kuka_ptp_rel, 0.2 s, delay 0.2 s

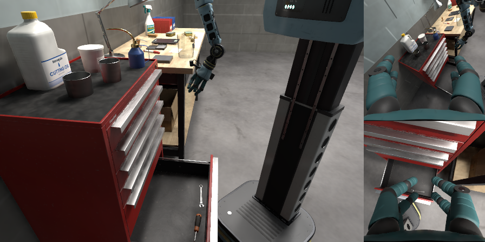R joints 9 97 -104 123 -41 -52 -115, 139 -461 859, 44 -27 -86, -53 -85 -1, 26, tips 18 -21 131, 19 21 131, -19 22 131, -19 -21 131. L joints 66 30 -23 95 -71 88 -143, 473 58 1403, 0 -92 -39, -91 17 -39, 112, tips 19 66 131, 19 -66 131, -19 -66 131, -19 66 131. Torso joints 841. Camera 800 333 1302, -51 -69 -52, -80 60 0

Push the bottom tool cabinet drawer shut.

R: PTP_REL {A1 -2.79, A2 -9.83, A3 -0.69, A4 -6.75, A5 0.18, A6 -5.09, A7 2.56}
R: GRIP(15.8)
R: SET_thumb({thumb_x 0.0, thumb_y 1.8, thumb_z -0.1})
R: SET_index({index_x 0.0, index_y -2.6, index_z -0.1})
R: SET_middle({middle_x 0.0, middle_y -1.7, middle_z -0.1})
R: SET_ring({ring_x 0.0, ring_y 3.2, ring_z -0.1})
